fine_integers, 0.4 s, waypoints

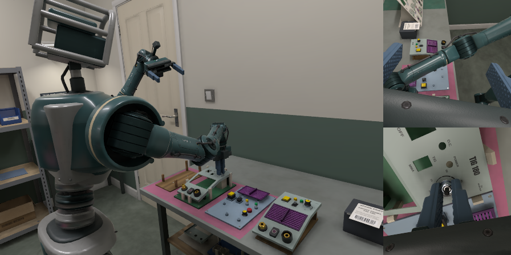R 592 -41 79, -1 -1 -100, 99 -14 0, 13. L 423 65 541, -7 -90 -43, -97 17 -19, 110. Base. Camera -222 -724 547, 67 71 -22, 71 -70 -7
59184,-4109,7889,23655,20621,-161,1324,42343,6488,54080,13010,-17568,10397,11000,0,0,0

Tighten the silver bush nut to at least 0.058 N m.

59285,-4125,7989,25219,18787,-95,2824,42350,6525,54074,13012,-17564,10399,11000,-5,1,0
